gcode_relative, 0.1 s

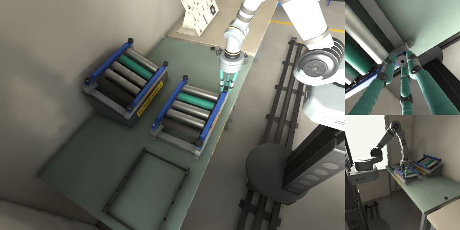R 465 43 94, 0 0 -100, 13 -99 0, 27. Base. Camera 333 737 799, 34 -49 -80, -88 -46 -10

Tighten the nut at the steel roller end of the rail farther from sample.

G91 G1 X0.0 Y0.0 Z0.0 A0.0 B0.0 C0.0 S19.8
